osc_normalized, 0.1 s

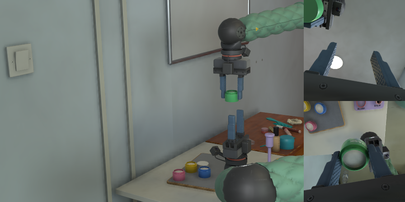R 657 284 350, 1 0 -100, -97 -24 -1, 45. L 590 361 304, 0 0 100, -21 98 0, 60. Camera -227 1612 717, 67 -71 -23, -74 -68 -4

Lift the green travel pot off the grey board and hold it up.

[-0.103, 0.118, 0.009, -0.002, 0.006, -0.018, 0.23, 0.000, 0.000, 0.000, 0.000, 0.000, 0.000, -0.09]
